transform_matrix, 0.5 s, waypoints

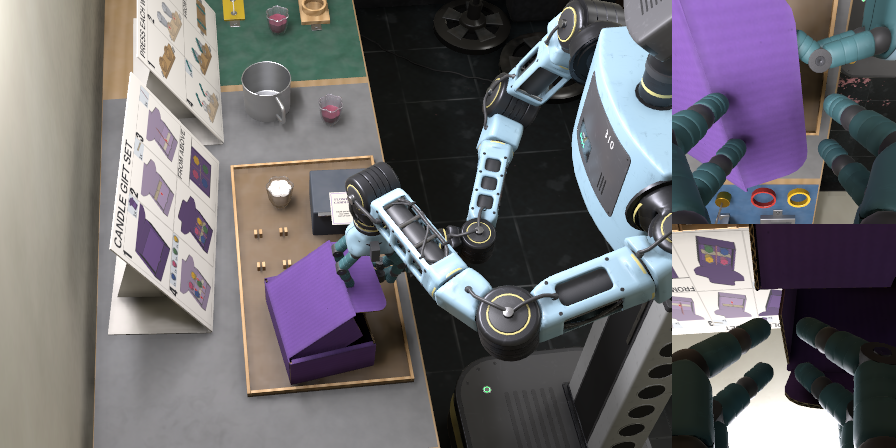R 493 -54 122, 100 -3 -6, 3 100 4, 16, tips 19 -16 130, 19 16 131, -19 16 131, -19 -16 131. L 487 30 186, -2 0 -100, -100 0 2, 63, tips 19 34 131, 19 -45 131, -19 -36 131, -19 34 131. Base. Camera 721 1072 1663, -10 -61 -79, -99 13 2
right matrix: -0.059 0.032 0.998 0.493 0.038 0.999 -0.030 -0.054 -0.998 0.036 -0.060 0.122; gripper: 0.016; thumb: 0.019 -0.016 0.130; index: 0.019 0.016 0.131; middle: -0.019 0.016 0.131; ring: -0.019 -0.016 0.131
left matrix: 0.002 -1.000 -0.024 0.487 -1.000 -0.002 0.000 0.030 0.000 0.024 -1.000 0.186; gripper: 0.063; thumb: 0.019 0.034 0.131; index: 0.019 -0.045 0.131; middle: -0.019 -0.036 0.131; ring: -0.019 0.034 0.131
base: 0.000 0.000 0.000

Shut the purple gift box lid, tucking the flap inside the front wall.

right matrix: -0.041 0.000 0.999 0.456 -0.011 1.000 -0.001 -0.099 -0.999 -0.011 -0.041 0.136; gripper: 0.023; thumb: 0.019 -0.020 0.131; index: 0.019 0.020 0.131; middle: -0.019 0.020 0.131; ring: -0.019 -0.020 0.131
left matrix: 0.003 -1.000 -0.020 0.486 -1.000 -0.003 0.006 0.032 -0.006 0.020 -1.000 0.182; gripper: 0.061; index: 0.019 -0.041 0.132; middle: -0.019 -0.034 0.131
